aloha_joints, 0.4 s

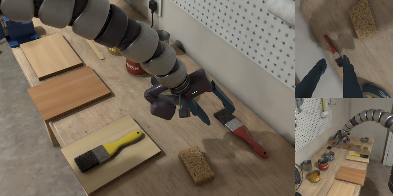R joints 7 23 12 13 -11 7 -87, 785 -304 80, 50 -23 -84, -76 35 -55, 66. Torso joints 312. Camera 278 -734 806, 38 59 -71, 85 -53 2
[0.117, 0.406, 0.202, 0.235, -0.198, 0.126, -1.512, 0.57, 0.312]

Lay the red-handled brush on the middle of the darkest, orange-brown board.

[0.327, 0.481, 0.084, 0.155, 0.450, 0.133, -2.208, 0.57, 0.312]
